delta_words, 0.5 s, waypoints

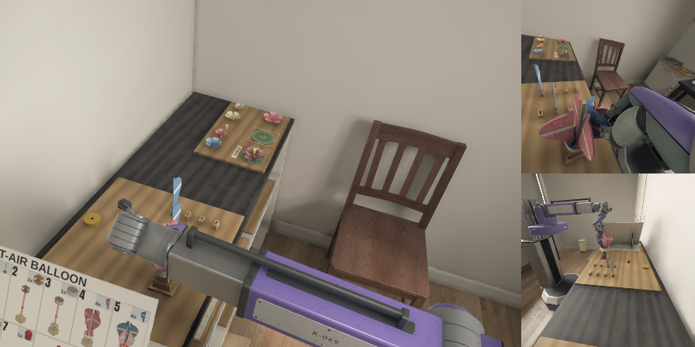R -112 799 668, -16 94 30, 88 0 48, 0, tips 16 40 122, 24 54 121, 7 54 122, -8 29 64, -17 31 57. Base. Camera 1026, 8 63 78, 99 -13 0

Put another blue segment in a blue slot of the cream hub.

R down 15t501509496i499496499m499495497r500500499l501500501 B500500500
